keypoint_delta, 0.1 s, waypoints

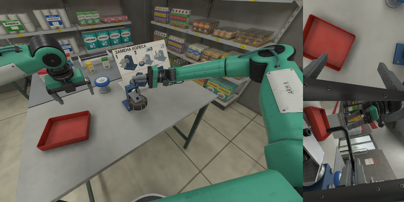R -88 325 511, -98 -1 -20, 1 -100 1, 6. L -321 324 373, -14 97 20, 85 1 53, 110. Base. Camera 1375, 0 69 73, 100 0 0

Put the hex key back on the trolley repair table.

R529483478497495578497506578 L497500500496499504501501497 B500500500
